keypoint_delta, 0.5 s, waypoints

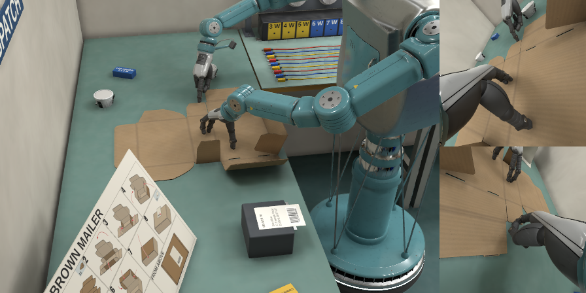R -66 978 1673, 3 100 7, -44 8 -90, 0, tips 33 78 94, 27 106 123, 6 40 64. L -9 978 1376, -2 100 1, 69 2 -72, 96, tips 15 9 123, 21 -106 124, 4 -110 124. Base. Camera 1753, -1 59 81, 100 1 0

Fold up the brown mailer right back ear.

R500484492503500502503501502t501500501i504504498m500500500 L501514498500497504511501492t502498501i501500501m500508502 B500500500
